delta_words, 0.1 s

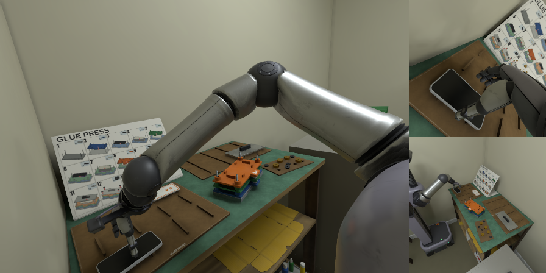R -209 307 346, -6 100 -6, -71 0 71, 75, tips 13 -4 105, 18 83 105, 4 83 105, -11 84 102. Base. Camera 366, -2 24 97, 100 10 0

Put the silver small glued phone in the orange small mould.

R right 1 down 1 away 1 close 1t500500500i500500500m500500500r500500500
